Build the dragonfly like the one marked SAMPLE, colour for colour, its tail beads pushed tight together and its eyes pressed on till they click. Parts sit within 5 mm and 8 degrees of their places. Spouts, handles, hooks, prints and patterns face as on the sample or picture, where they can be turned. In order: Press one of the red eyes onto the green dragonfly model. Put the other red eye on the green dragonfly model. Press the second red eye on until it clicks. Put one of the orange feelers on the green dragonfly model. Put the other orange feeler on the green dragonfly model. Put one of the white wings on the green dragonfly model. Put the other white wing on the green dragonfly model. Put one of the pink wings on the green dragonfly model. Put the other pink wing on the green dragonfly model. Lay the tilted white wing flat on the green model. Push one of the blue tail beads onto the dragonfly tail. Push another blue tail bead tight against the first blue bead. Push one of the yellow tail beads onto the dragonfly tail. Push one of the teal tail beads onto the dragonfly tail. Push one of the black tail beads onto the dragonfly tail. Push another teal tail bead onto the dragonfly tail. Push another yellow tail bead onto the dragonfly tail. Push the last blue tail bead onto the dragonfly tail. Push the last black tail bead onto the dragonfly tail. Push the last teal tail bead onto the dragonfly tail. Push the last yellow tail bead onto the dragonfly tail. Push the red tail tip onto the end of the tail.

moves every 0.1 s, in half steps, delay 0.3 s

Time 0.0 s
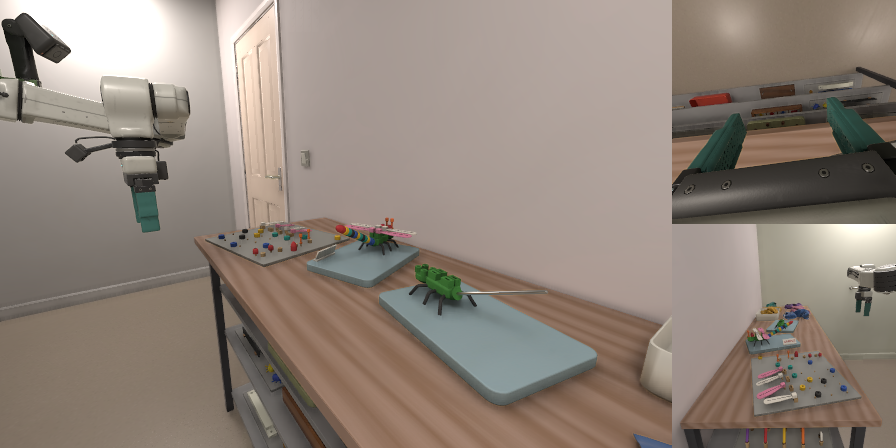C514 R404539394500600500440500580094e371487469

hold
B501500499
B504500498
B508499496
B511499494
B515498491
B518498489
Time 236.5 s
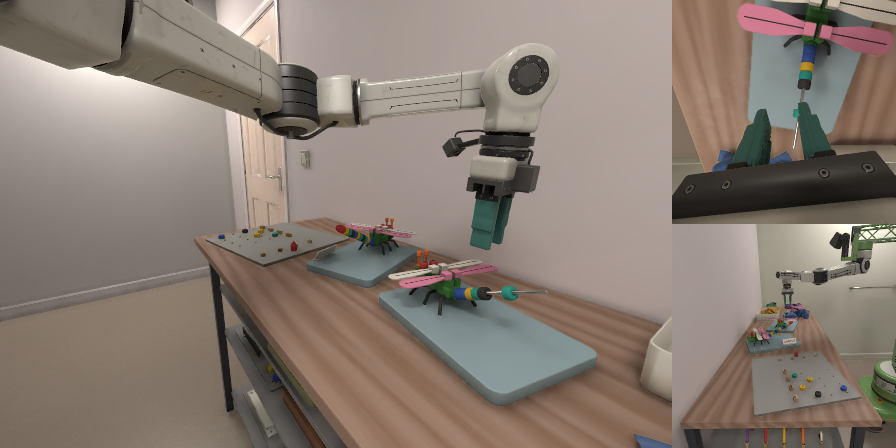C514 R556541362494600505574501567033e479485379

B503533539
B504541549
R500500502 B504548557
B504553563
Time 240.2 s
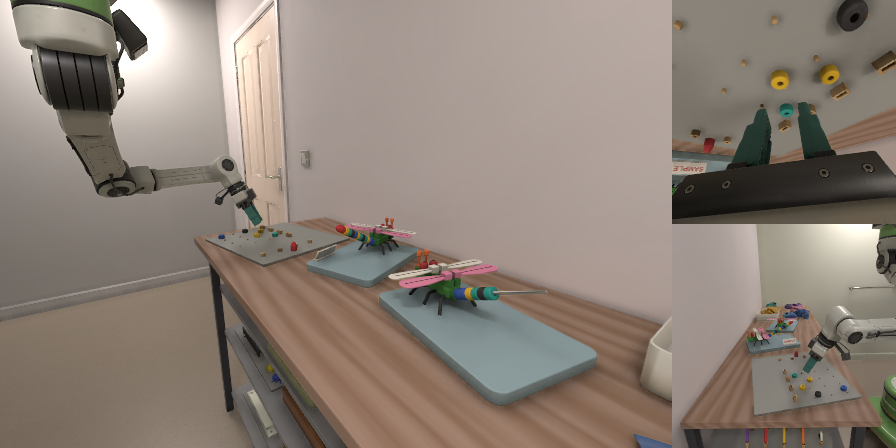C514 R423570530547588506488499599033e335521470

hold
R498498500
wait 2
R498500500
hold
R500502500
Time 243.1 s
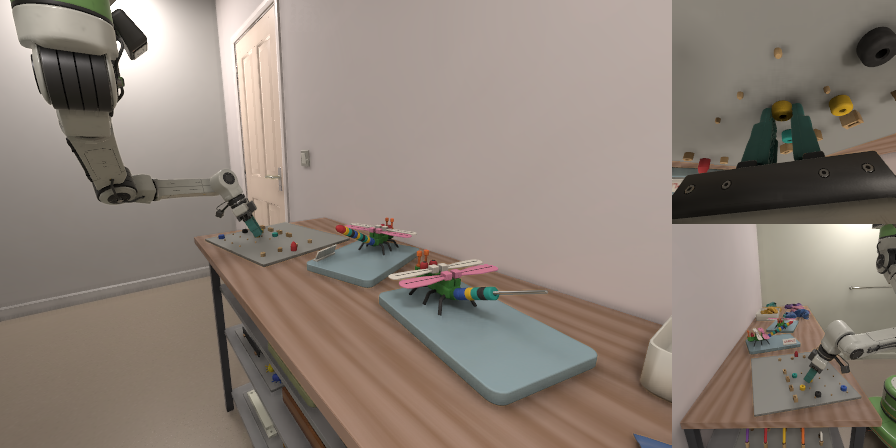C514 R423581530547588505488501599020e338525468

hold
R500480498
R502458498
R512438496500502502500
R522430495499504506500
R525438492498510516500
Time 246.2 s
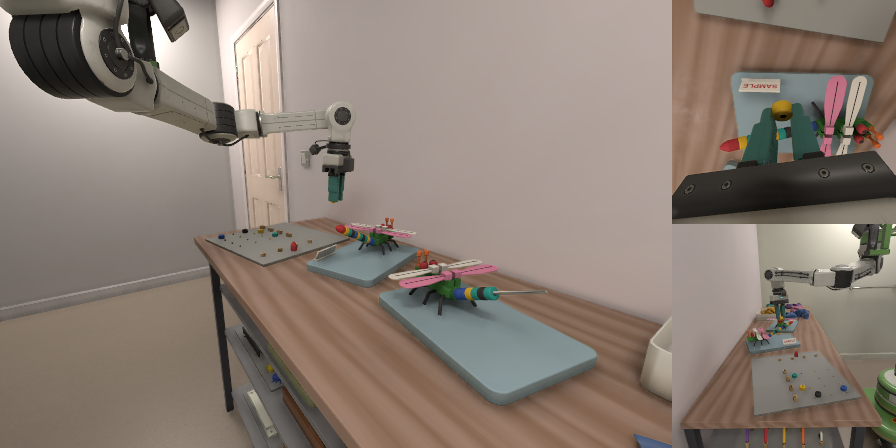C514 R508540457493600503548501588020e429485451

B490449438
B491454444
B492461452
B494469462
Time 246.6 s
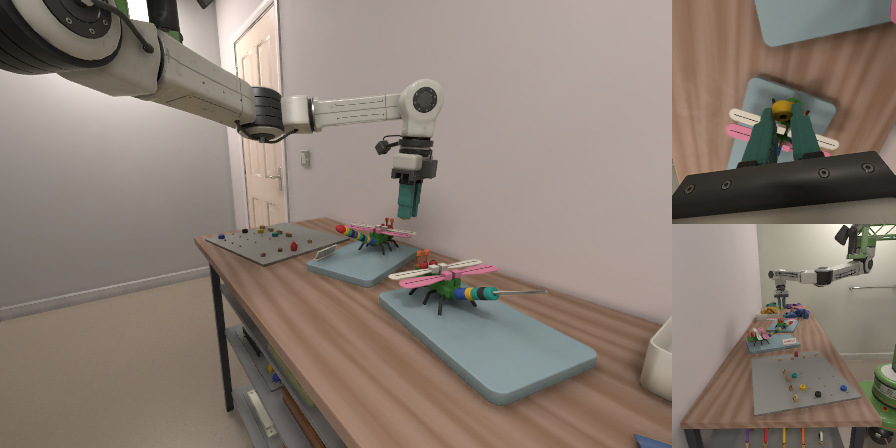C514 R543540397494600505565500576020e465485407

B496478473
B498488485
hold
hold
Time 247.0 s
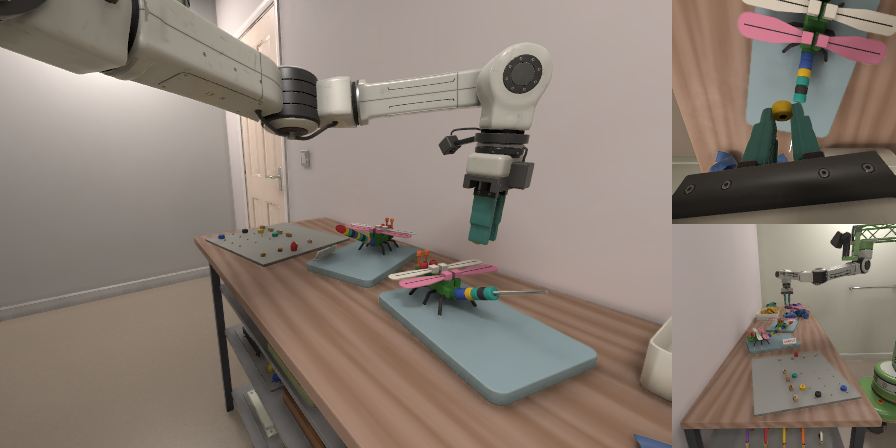C514 R557540359495600506574500568020e481485378

hold
hold
R509502491507506505500
R517504479514510510500
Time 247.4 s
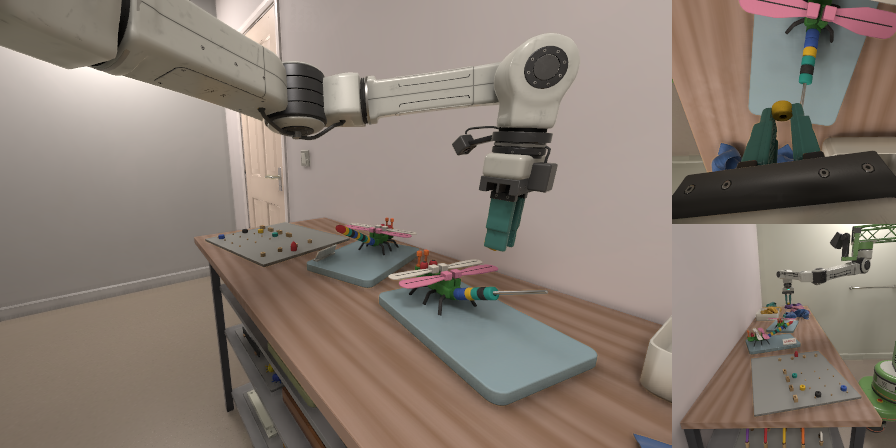C514 R558540356495600505574500567020e482485376

R526508468518514516500
R530508466521516517500
R530510466525518517500
R530508468524518515500
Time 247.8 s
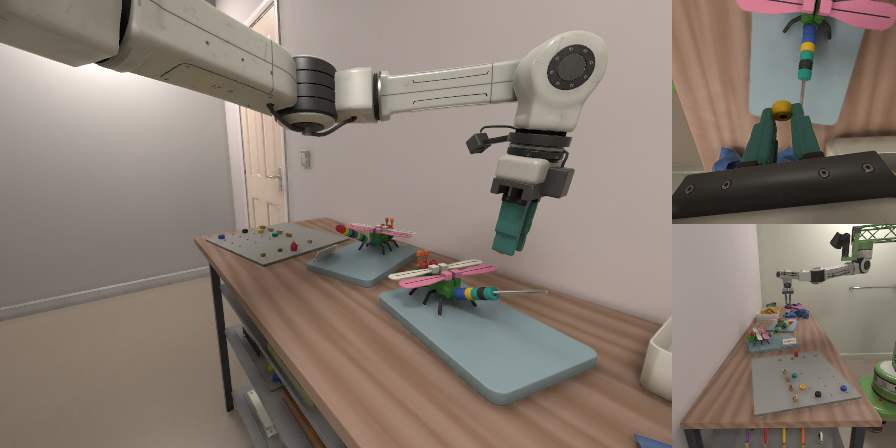C514 R562541353489598514578500562020e490483371

R528510470524518515500
R528514470524518515500
R525518474526518513500
R520520481526518513500
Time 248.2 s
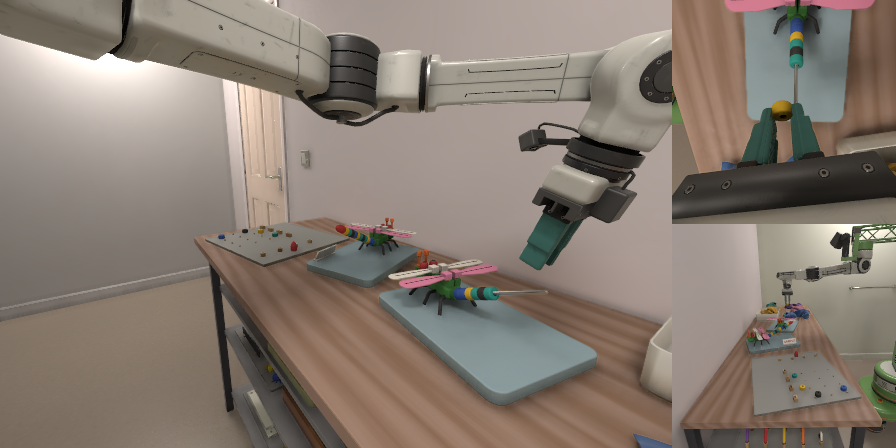C514 R568543346480592533586500551020e504480359

R512522488522514511500
R507522495517510508500
R504512499508506503500
R500504500
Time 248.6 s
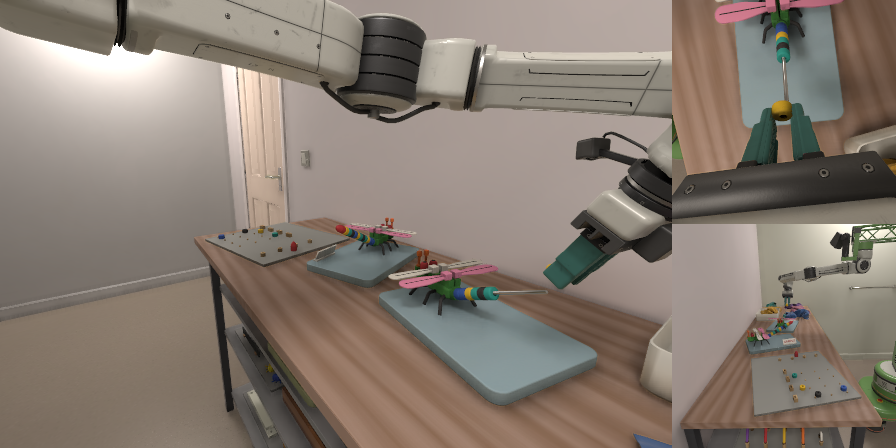C514 R572548341477582552592500540020e513481346

hold
R500500498500500500500
hold
R500500500
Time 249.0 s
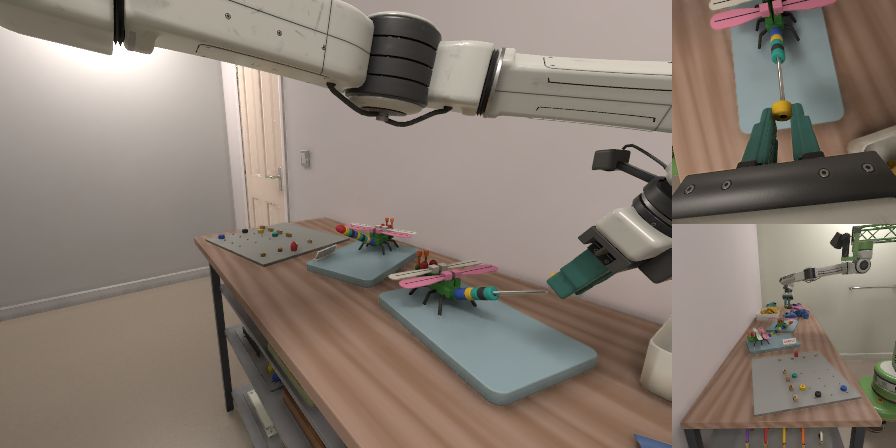C514 R573550341477580555593500538020e514481345

R498510500
R498520500
R498520502e500504498
R499514504
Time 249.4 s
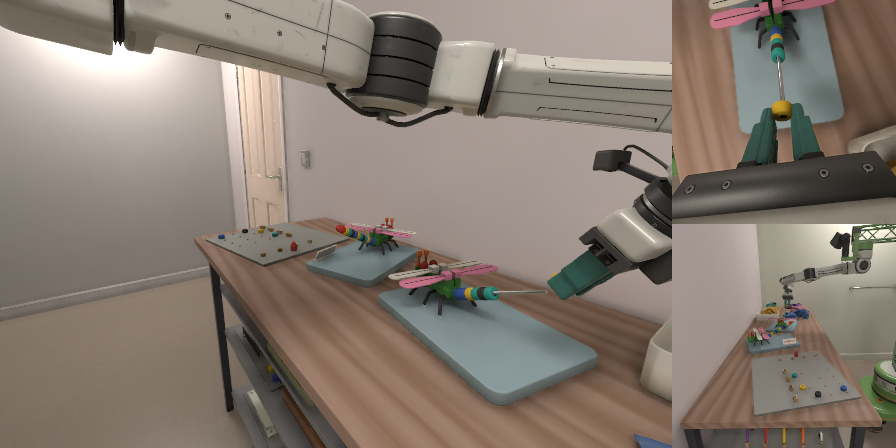C514 R573550341477580556593500538020e515482344

R497508506
R495506509
R495504509
R495504509
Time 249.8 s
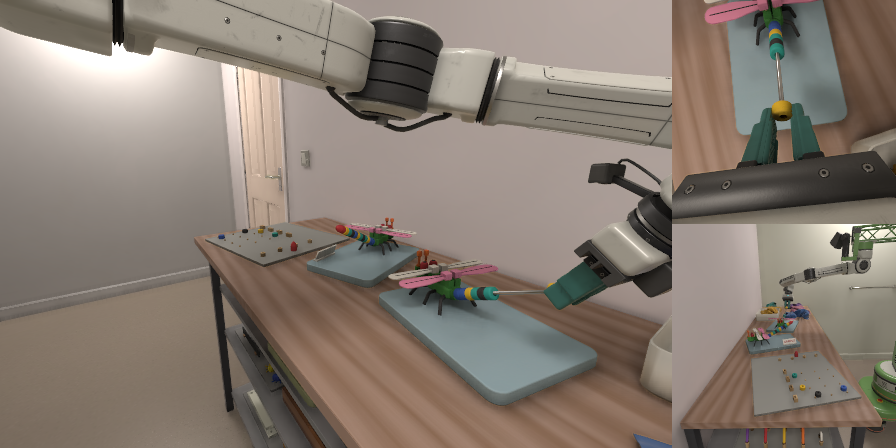C514 R572554342477580556593500538020e514483344

R494506513
R491508519
R491510521
R491510521
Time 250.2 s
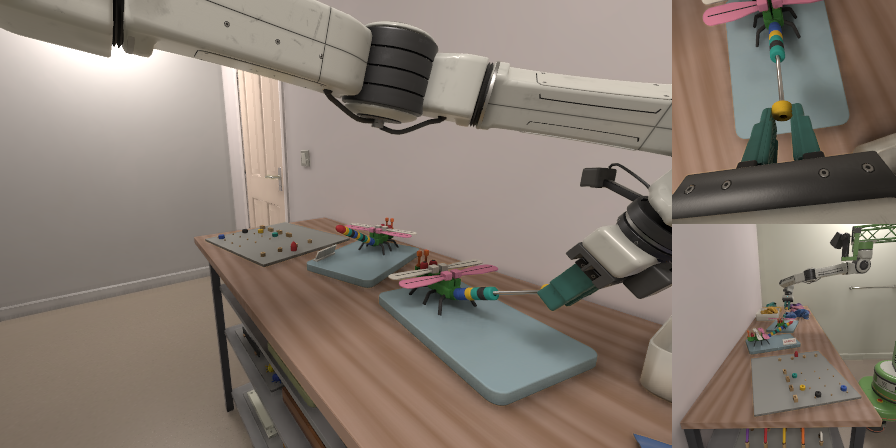C514 R571555344477580556593500538020e513484346

hold
hold
hold
hold
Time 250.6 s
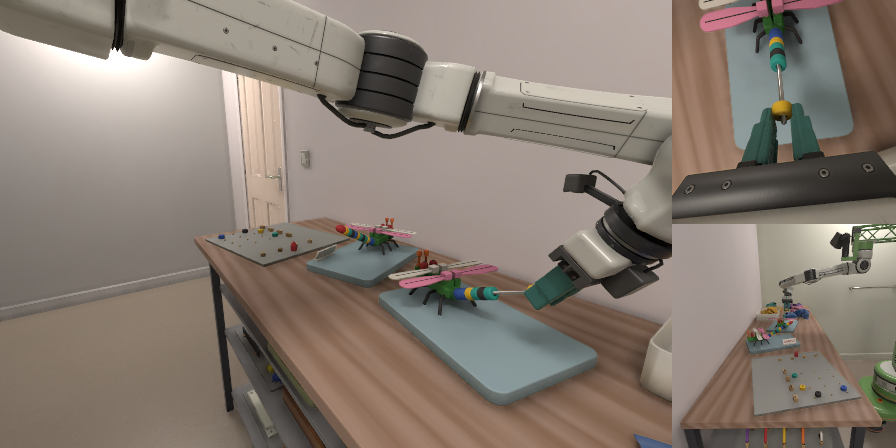C514 R570557348477580556593500538020e511485348

hold
hold
R500498498
hold
hold
R500500500
hold
R500498498
R501498496500502500513
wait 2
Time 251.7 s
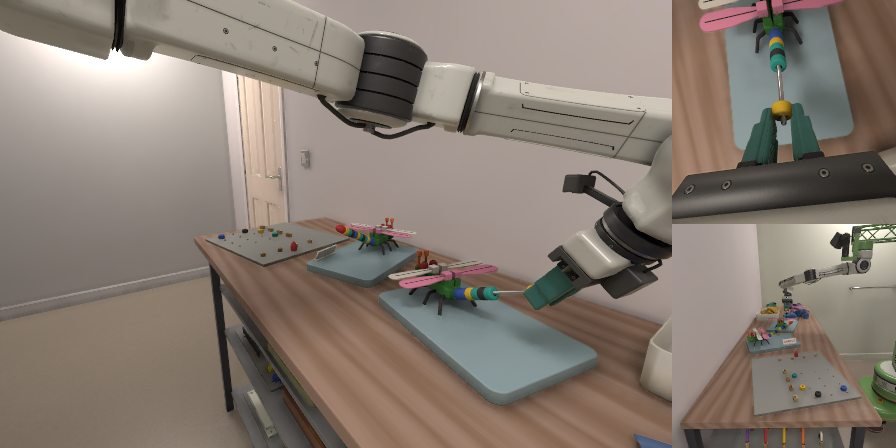C514 R570557348477580556593500538020e512484348

hold
hold
hold
hold
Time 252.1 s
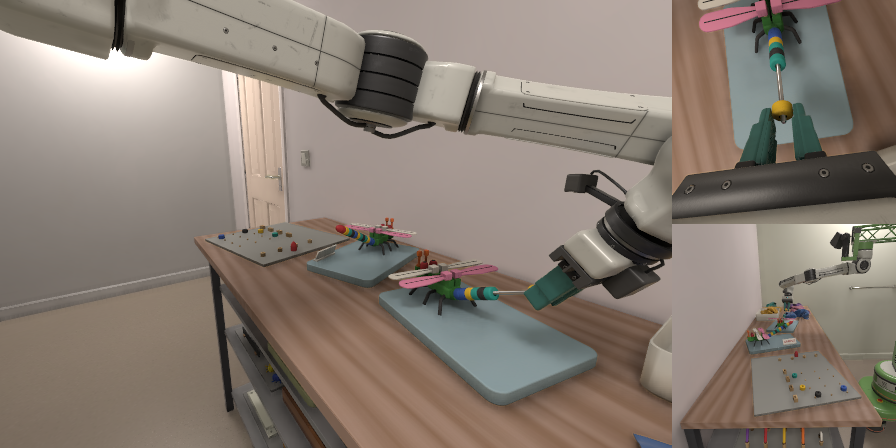C514 R570557347478580556593500537032e512484348

hold
hold
Re496508503
Re494518503
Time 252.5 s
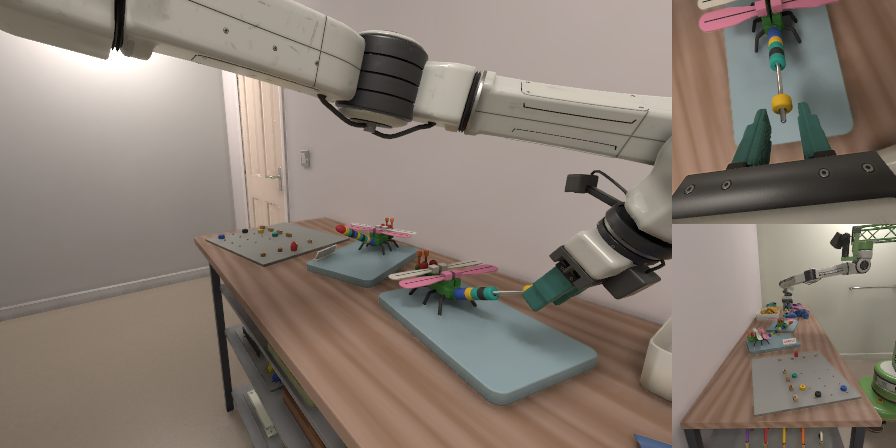C514 R570557347478580556593500537033e512484348

R498496500e494520503
R498482500e495498507
R496466503e497478510
R486450512498500498500e490456528
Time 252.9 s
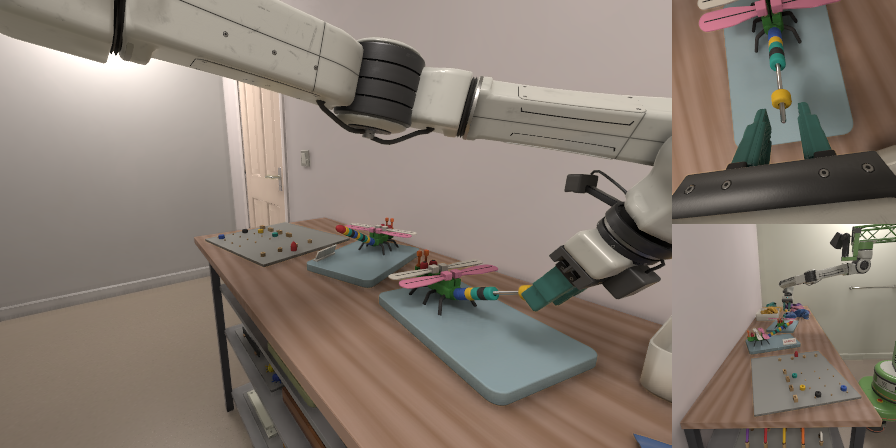C514 R570557347478580556593500537033e511487348

R473446522495500497500e478440543
R466458529485500494500e458444560
R463472527475502491500
R456476532468502488500
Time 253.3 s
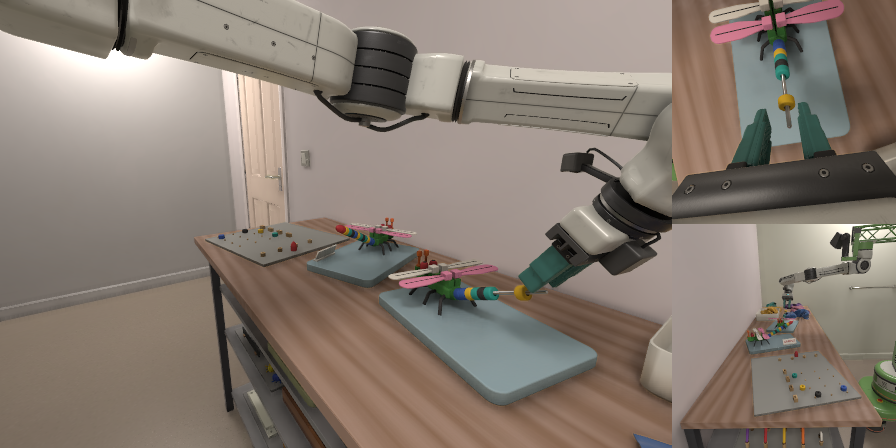C514 R567547350479581555593499537033e508479354

R449474537468502488500
R443474542468502488500e399510575
R442474544468502488500e394530565
R442474544468502488500e396540553
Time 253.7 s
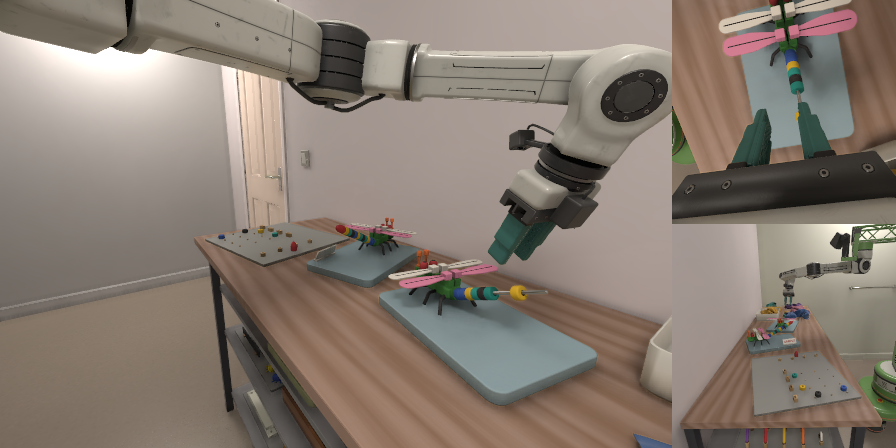C514 R558542357486592537594500535033e492474371

R447476540470502490500e405522542
R458482532479500491500e431504528
R471486522485500494500
R485494510
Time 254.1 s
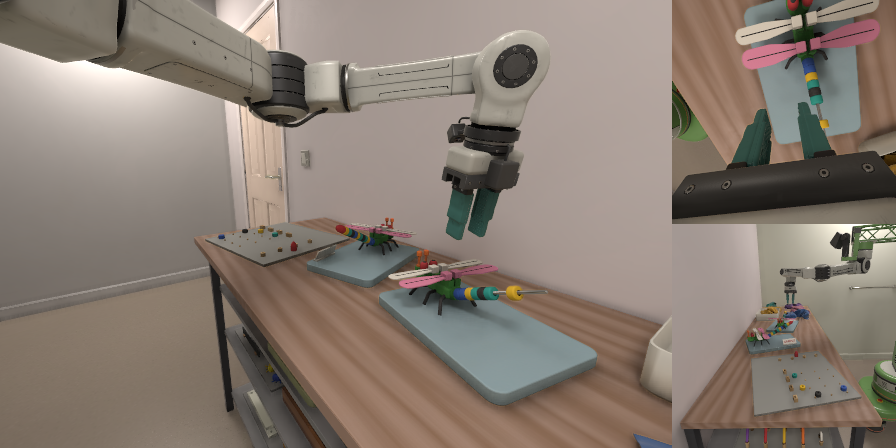C514 R546536366495599514594500534033e470480383

hold
hold
hold
hold
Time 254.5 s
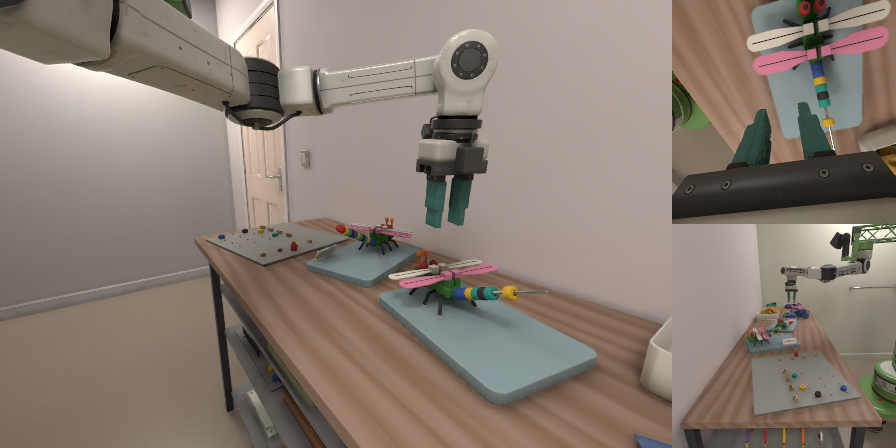C514 R542534369498600508594500534033e463480386

Re502514498
Re501524496
hold
hold
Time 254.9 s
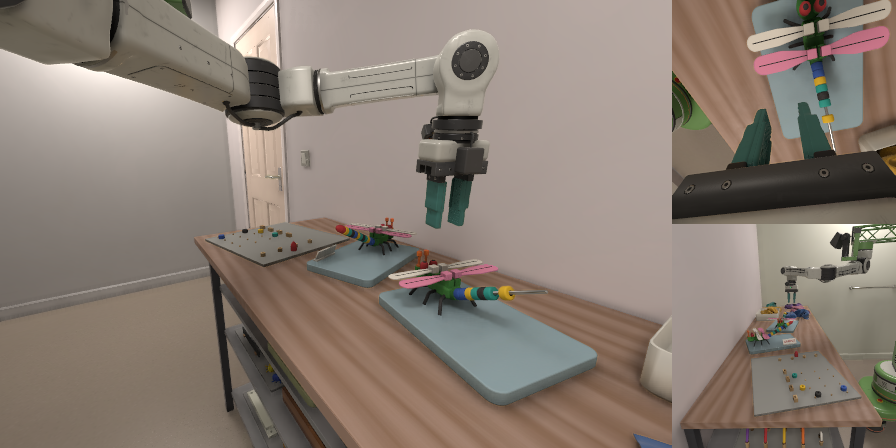C514 R542534369497600508594500534033e464481385

R500498500
hold
hold
hold
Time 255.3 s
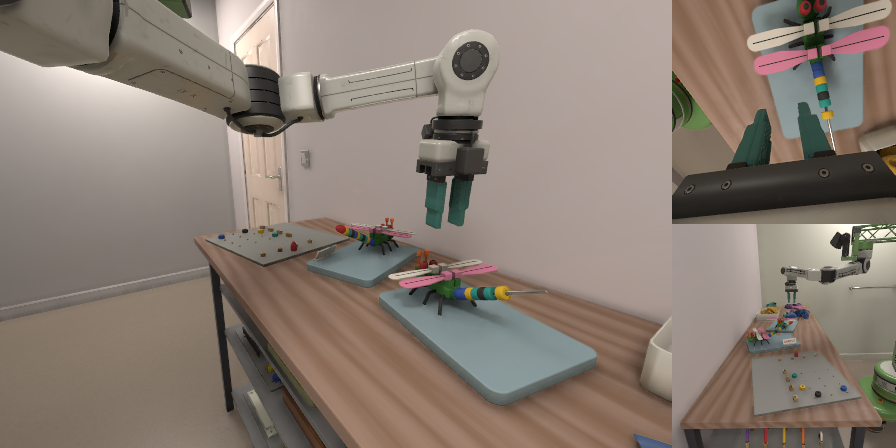C514 R542535369497600508594500534033e464483385

B500501501
B501507509
B502517521
B503527533
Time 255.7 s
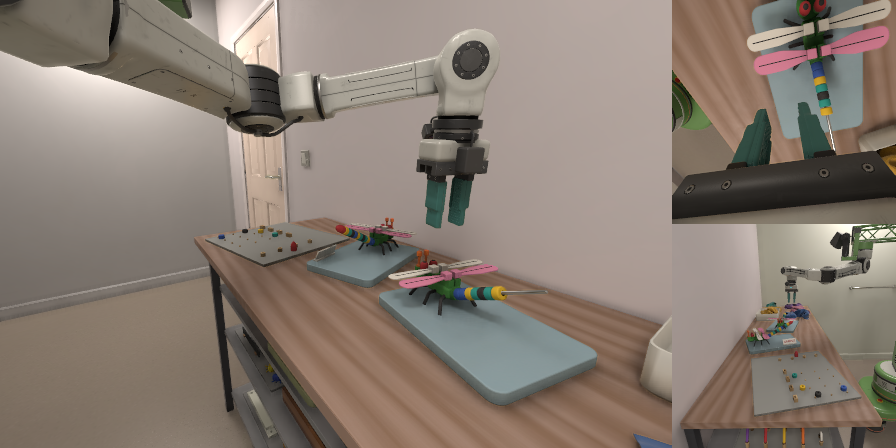C514 R542534370497600508594500534033e464483385

R498500502498500500500 B504536543
B505543552
B505549560
B504554566
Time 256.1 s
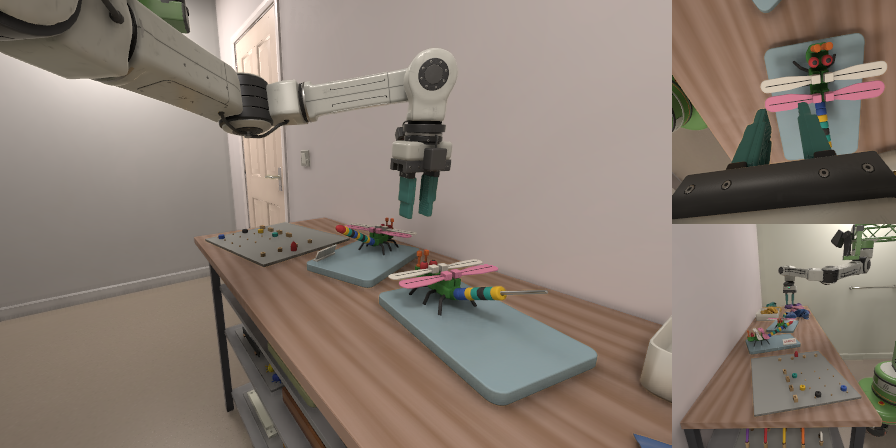C514 R530534398496600508590500543033e450483406

B504557569
B505557570
B505556570
B505554567
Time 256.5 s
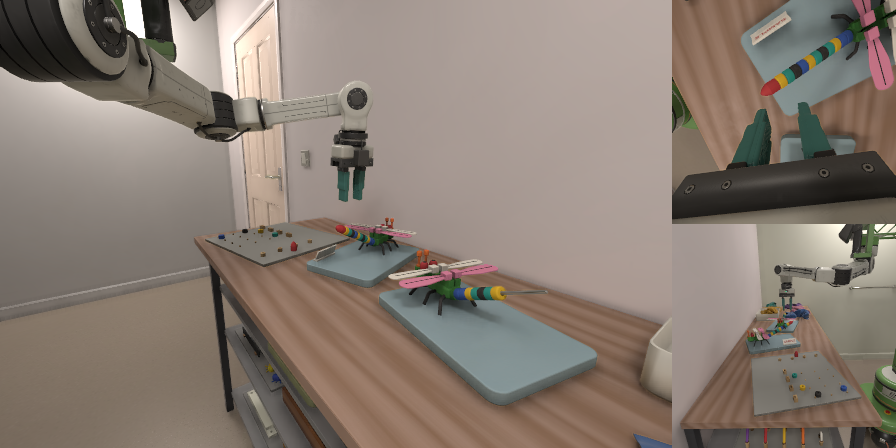C514 R496534453495600506580500560033e417483445

B504550561
B504544554
B504536545
B503528534
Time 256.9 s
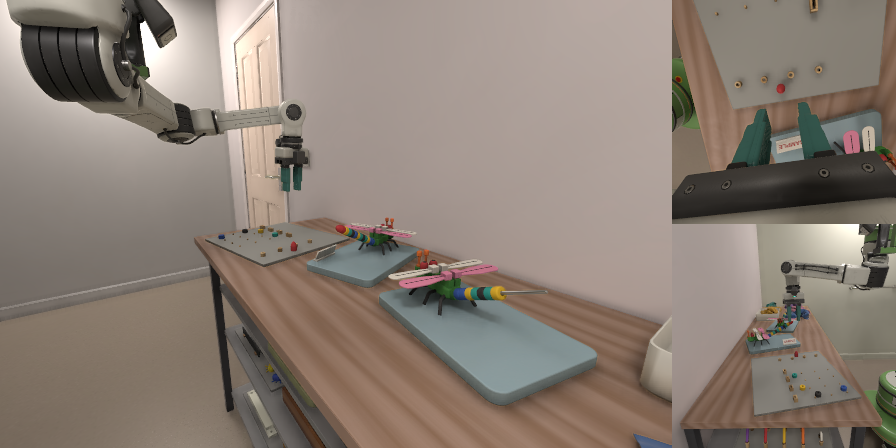C514 R451535502494600505566500575033e375483478

B502518522
B501508511
hold
hold
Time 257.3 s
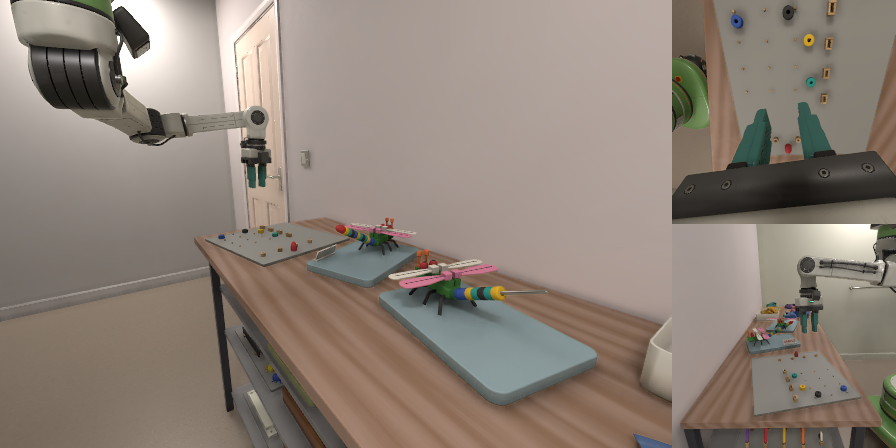C514 R423534523494600504558500582033e350484491

hold
R490512499497500494500
R476528499492502489500
R458548500488502484500
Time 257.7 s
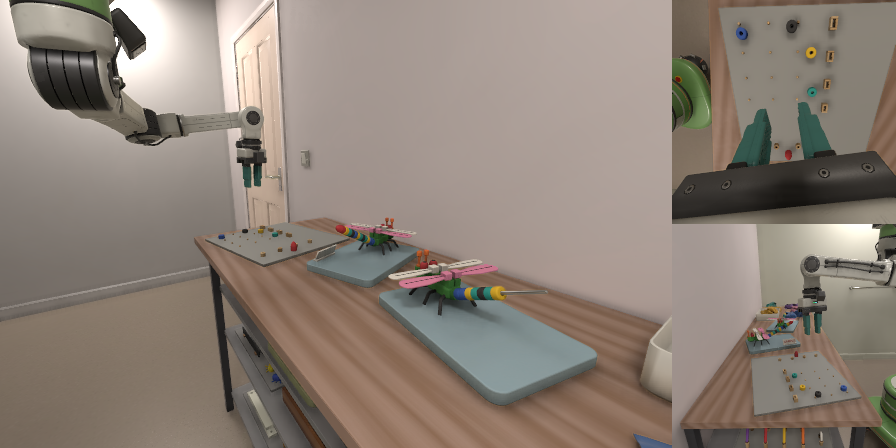C514 R422534524494600504557500582033e349483492

R445560500485502478500
R439568500482502474500
R437568501482502474500
R436570501482504474500
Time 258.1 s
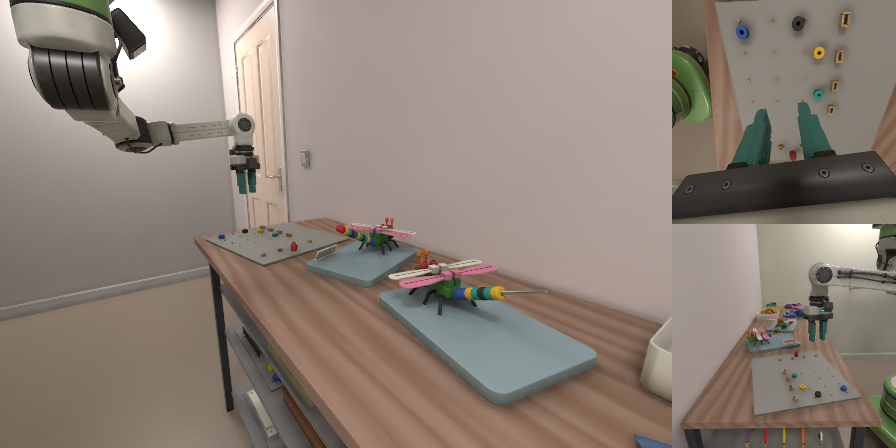C514 R414544524505600496558500581033e339493486

R436568501482504474500e463552453
R437566501480502474500e474544459
R443560500483502476500
R457546498487502482500
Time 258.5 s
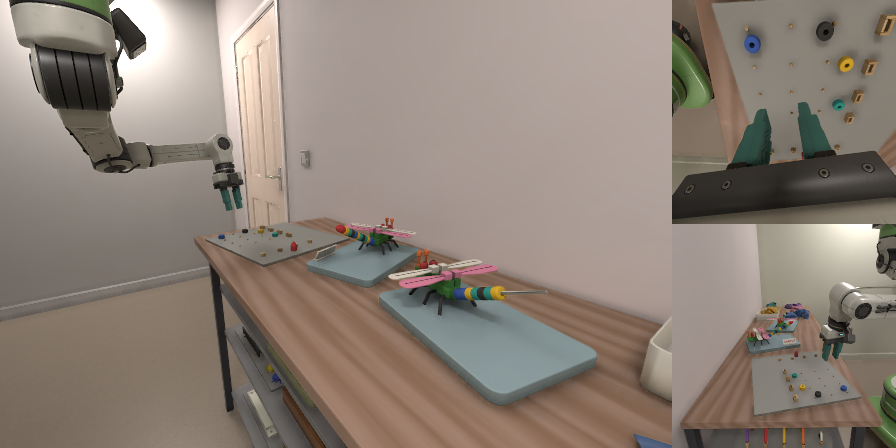C514 R400559525524595482560500580033e329506475

R471530498492502489500
R486516500495500495500
R496506501498500498500
hold
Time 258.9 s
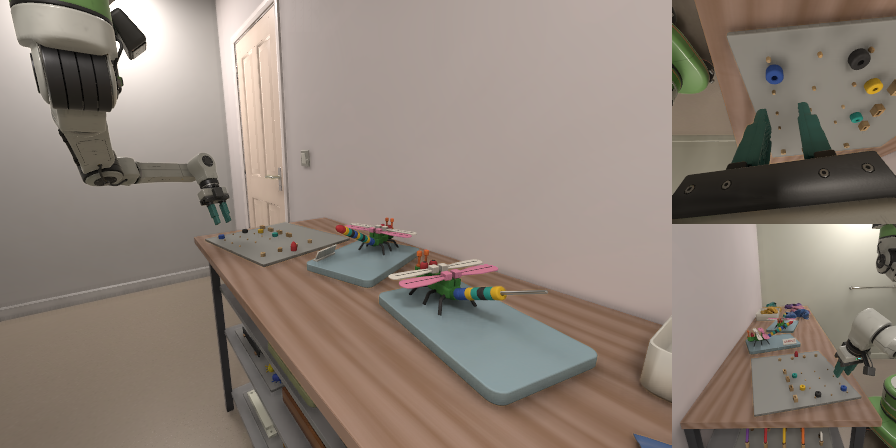C514 R391569525537589472561500579033e328513470

R500498500
hold
hold
hold
R498498500
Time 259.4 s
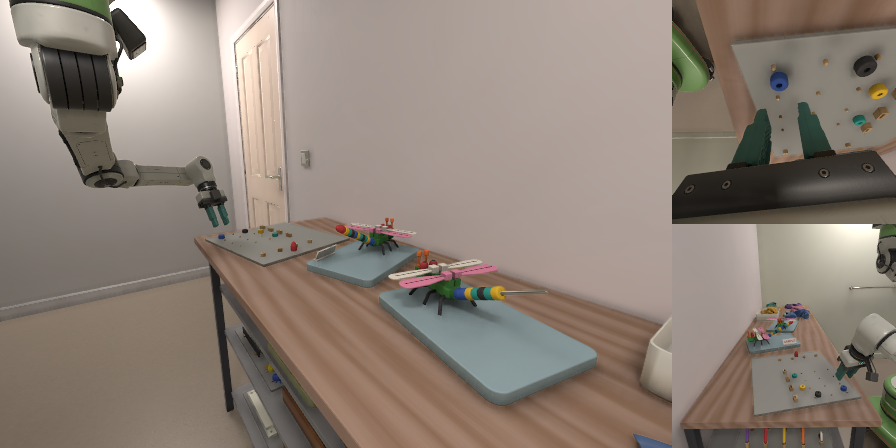C514 R390570525537588471561500579033e328514470

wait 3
R500516500
R502530500
R502538498500500502500
R500538498
R500534498
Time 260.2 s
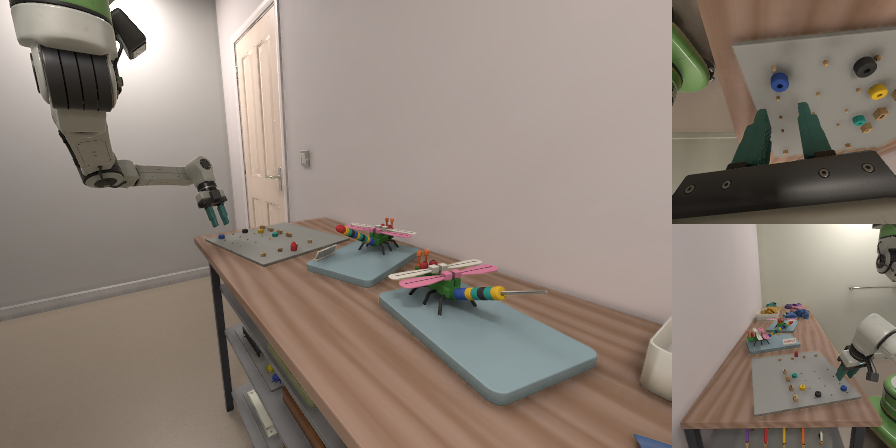C514 R390572525537588471561500579033e329515469

R500524500
R500514500
R500508500
hold
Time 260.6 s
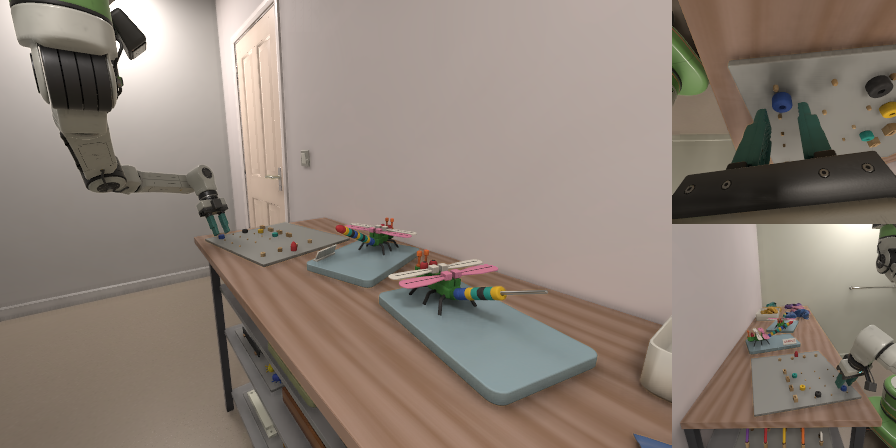C514 R390580525537588471561500579033e331518469

hold
R500498500500500500492
hold
hold
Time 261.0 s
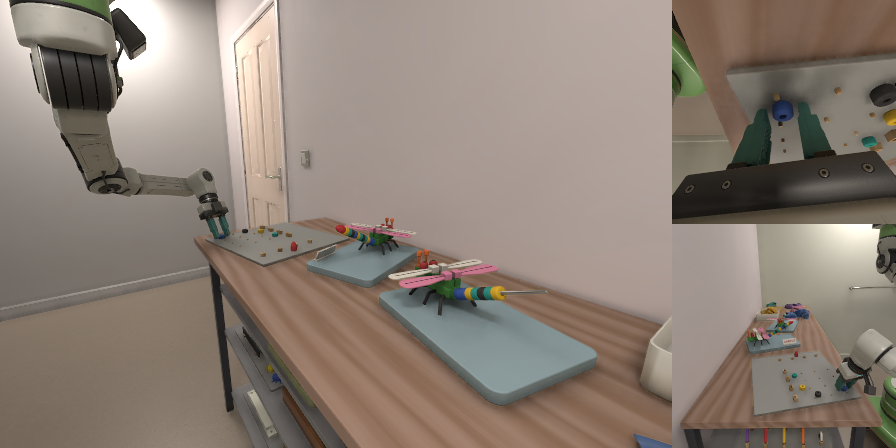C514 R390581525537588471561500579033e331518469

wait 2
R500500500500500500492
hold
R502500500500500500492
hold
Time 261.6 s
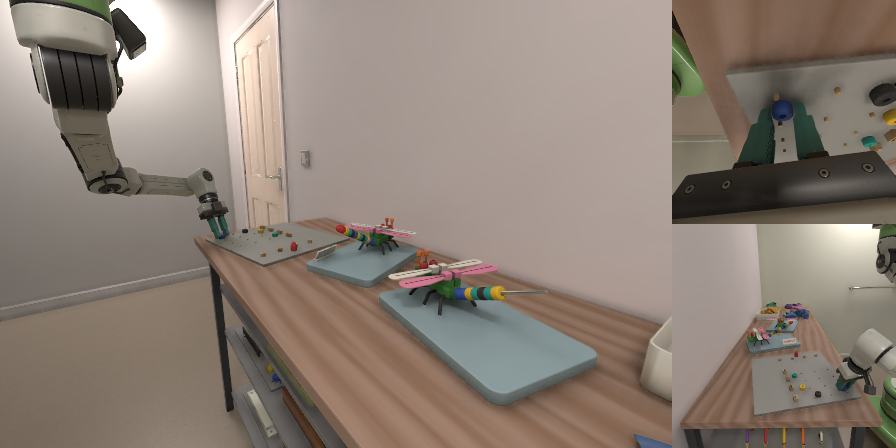C514 R390581525537588471561500579022e331518469

R500500498500500500492
hold
hold
hold
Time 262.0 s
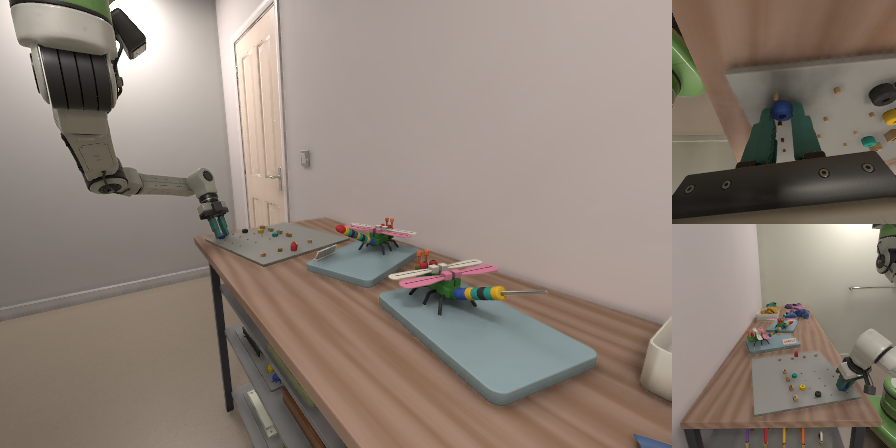C514 R390581525537588471561500579021e331518469

R504480499
R508460499e489480506
R522442499505500505500
R540434496510500513500
R556430496515498520500
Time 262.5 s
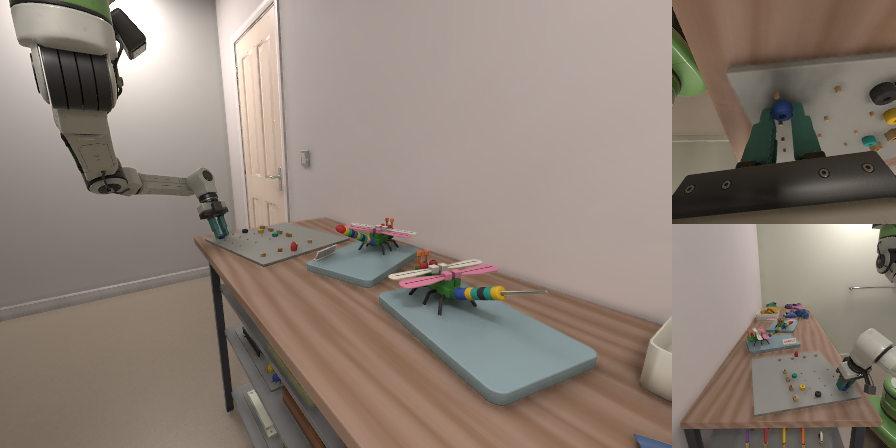C514 R390578525537589471561500579021e330516469

R562428495517498524500
R566426495517498524500
R570424496517498524500e535438552
R570422496517498524500e546430554
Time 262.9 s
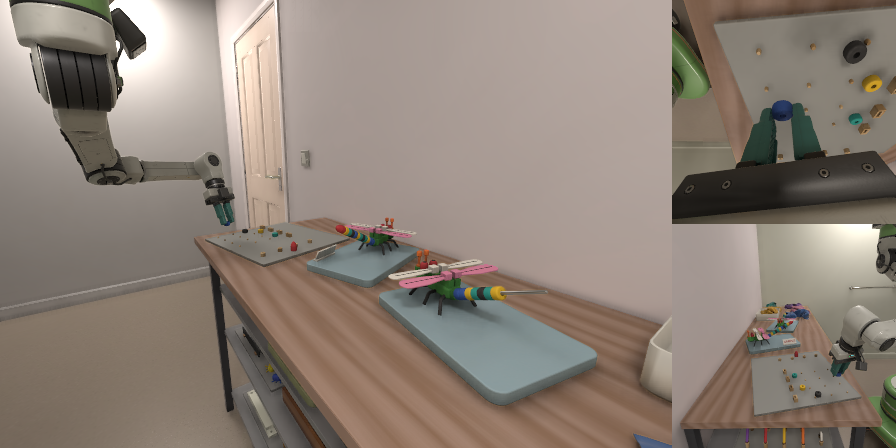C514 R401562524524595481561500580021e330508475

R570422494517498524500
R566426495517498524500
R562432495515498522500
R548446495512498516500
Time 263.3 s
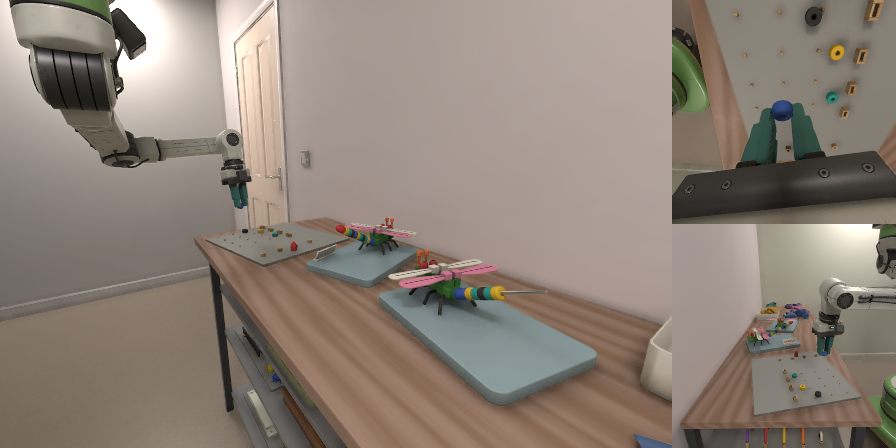C514 R416546523507600495559500581021e340494486

R532464498508498511500
R514482500
R504494499
hold
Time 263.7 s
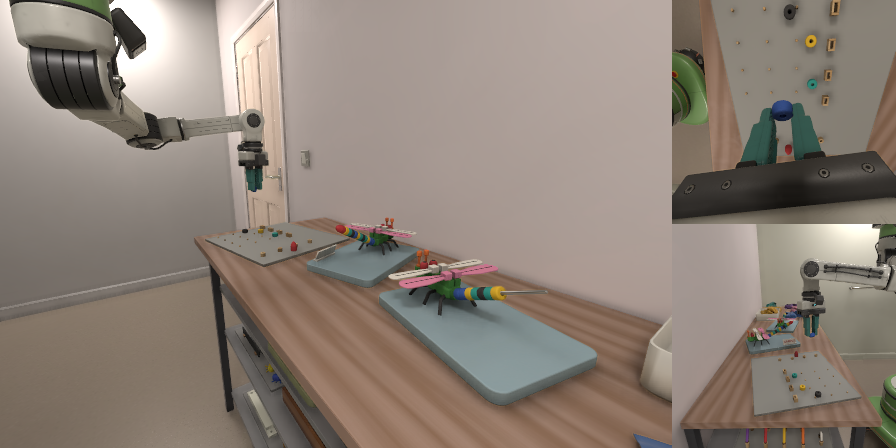C514 R426535522495600504558500581021e353484492

hold
hold
hold
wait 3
B500498498
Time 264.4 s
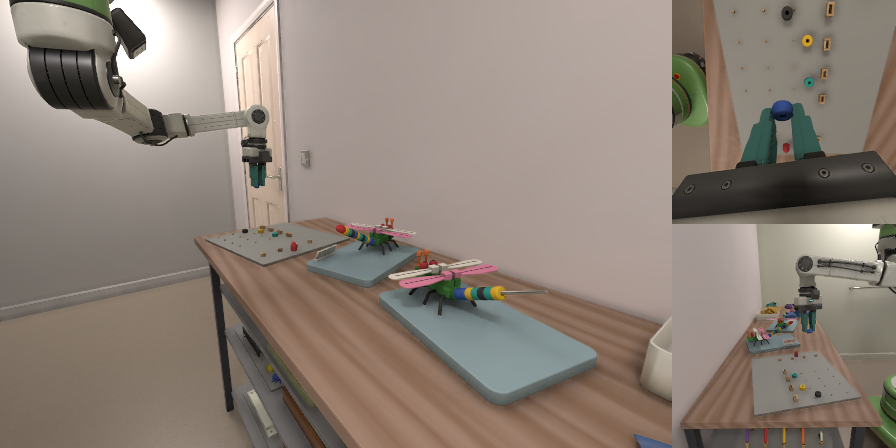C514 R427534522494600504558500582021e353484493

B498491489
R500500498502500502500 B496481477
R501500496502500502500 B495471465
B493463455
B491456446
B489450439
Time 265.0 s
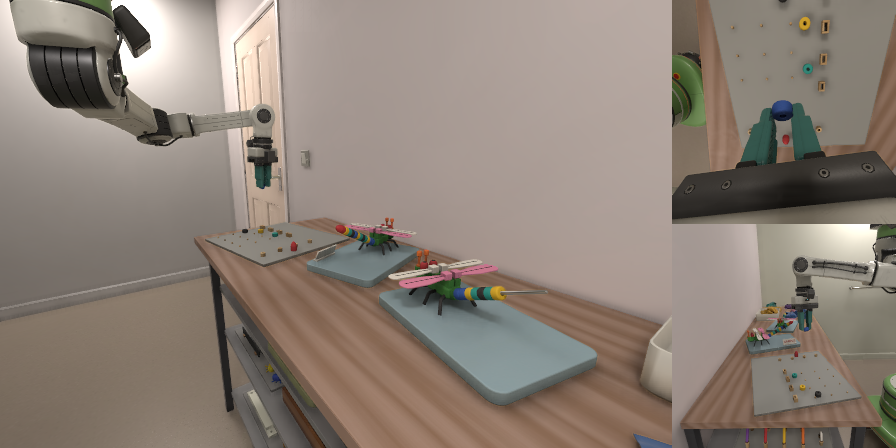C514 R440534512494600505562500579021e369484484

R502498500 B488446434
B488444431
B488443431
B488444432
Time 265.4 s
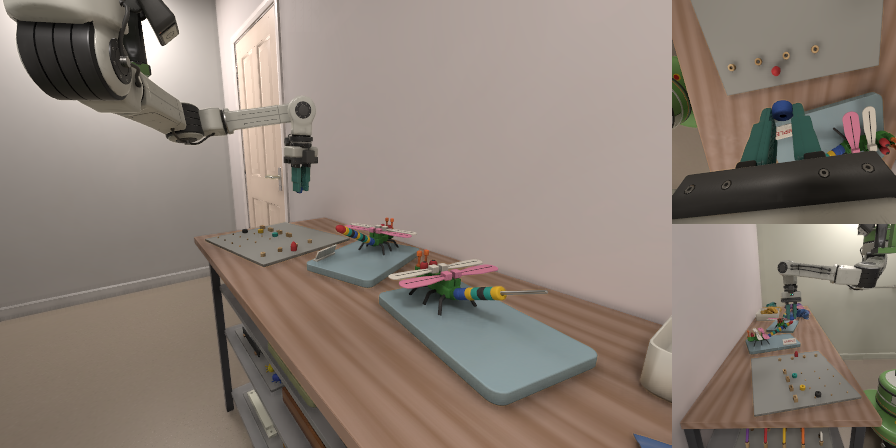C514 R481534472495600506575500567021e408484456

B489448436
B490453442
B492459450
B493467459
